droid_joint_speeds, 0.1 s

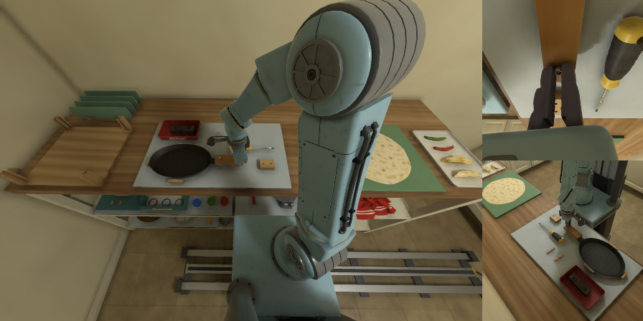R joints -27 17 7 127 -14 42 102, 379 203 72, 0 0 -100, 97 23 0, 8. Torso joints 475. Camera 11 185 590, 56 1 -83, 1 -100 0

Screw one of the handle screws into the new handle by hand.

[-0.04, -0.02, -0.06, 0.02, 0.02, -0.02, 0.27, 0.68, 0.000]
